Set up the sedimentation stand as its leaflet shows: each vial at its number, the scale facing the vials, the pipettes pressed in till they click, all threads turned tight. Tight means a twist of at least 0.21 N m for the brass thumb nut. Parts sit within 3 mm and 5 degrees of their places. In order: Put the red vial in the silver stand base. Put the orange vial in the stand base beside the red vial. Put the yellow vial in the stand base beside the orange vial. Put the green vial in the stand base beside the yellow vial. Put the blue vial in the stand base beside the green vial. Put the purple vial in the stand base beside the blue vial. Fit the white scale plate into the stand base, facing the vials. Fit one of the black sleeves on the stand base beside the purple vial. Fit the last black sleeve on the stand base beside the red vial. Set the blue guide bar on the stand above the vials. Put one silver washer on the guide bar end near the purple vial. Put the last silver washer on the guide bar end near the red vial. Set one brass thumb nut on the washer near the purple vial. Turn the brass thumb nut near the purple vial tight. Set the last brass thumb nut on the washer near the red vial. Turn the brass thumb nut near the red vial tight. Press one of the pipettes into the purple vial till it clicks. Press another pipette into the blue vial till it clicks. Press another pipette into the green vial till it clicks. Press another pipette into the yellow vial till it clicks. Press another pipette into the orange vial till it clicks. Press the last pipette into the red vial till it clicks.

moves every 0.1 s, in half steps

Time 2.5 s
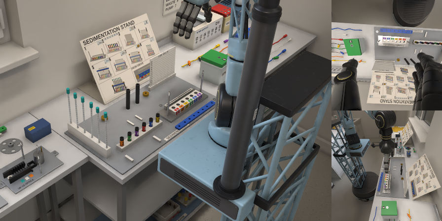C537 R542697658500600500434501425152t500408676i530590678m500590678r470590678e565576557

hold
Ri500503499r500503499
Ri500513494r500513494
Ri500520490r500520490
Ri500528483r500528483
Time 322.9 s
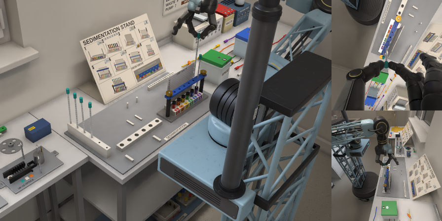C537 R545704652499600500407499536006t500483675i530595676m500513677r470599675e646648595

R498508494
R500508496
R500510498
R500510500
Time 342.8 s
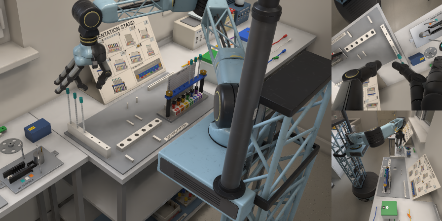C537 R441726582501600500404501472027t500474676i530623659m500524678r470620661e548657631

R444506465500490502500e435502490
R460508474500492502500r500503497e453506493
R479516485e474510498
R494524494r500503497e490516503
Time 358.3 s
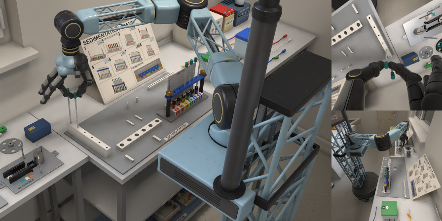C537 R426737584500600500405500468007t500482675i530615664m500513677r470615665e532670631

Ri500492505r500492505
Ri500492505r500492505
R500492500i500492505r500492505
R500478500i500492505r500492505e498494498
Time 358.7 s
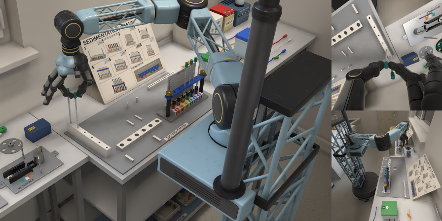C537 R426737584500600500405500468007t500482675i530605671m500513677r470605671e532670631

R500460500i500492504r500492504e502486498
R500444500e500474494
R502440500i500495502r500496502e502470494
R506450500i500496502r500497501
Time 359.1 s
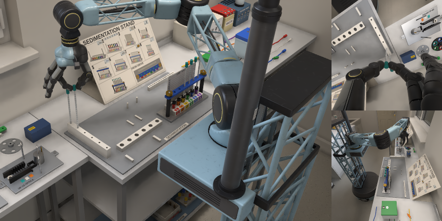C537 R426727584500600500405500468007t500482675i530597675m500513677r470597675e533665630

R524464501500504498500
R550468503500508498500
R580466503500512500500e579480511
R599464506498516502500e599484512
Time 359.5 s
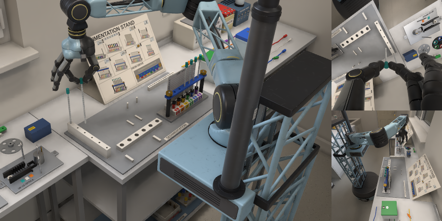C537 R435720585500600501404500473007t500482675i530594676m500513677r470595676e541660631

R609464512498518500500e611484510
R611462517498518500500e614478501
R611464521500518498500e616480497
R610464526500520498500e618486493
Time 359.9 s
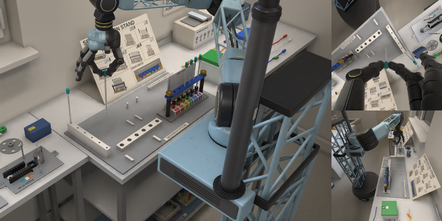C537 R457713588498600500401498485007t500482675i530594677m500513677r470595676e565656632

R608466530498520498500e620492489
R608468536498520500500e625496483
R607468542498520500500e623498477
R605470546498520498500e619500471
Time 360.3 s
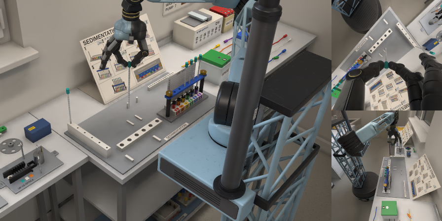C537 R479706595497600500400497499007t500482675i530594677m500513677r470595676e590655629

R601472550500520498500e614502467
R599474556500520498500e610506463
R598476562500520500500e606510460
R594478567500520500500e600514458
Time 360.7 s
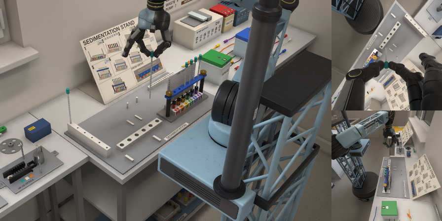C537 R499700606497600500401497513007t500482675i530594677m500513677r470595676e613657622

R592482571500520500500e591504453
R588486573500520498500e590466435
R583490575500518498500e585428417
R577494576500518500500e570442426
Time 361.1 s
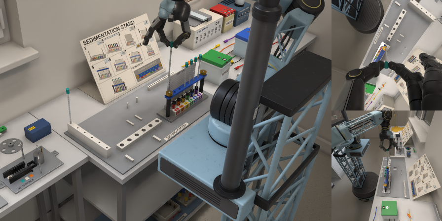C537 R518698621497600499404497526007t500482675i530594677m500513677r470595676e632652609

R566500570502516500500e551484453
R554508563502512500500e537512476
R537512544502508500500e523514487
R521516525502506500500e516512493
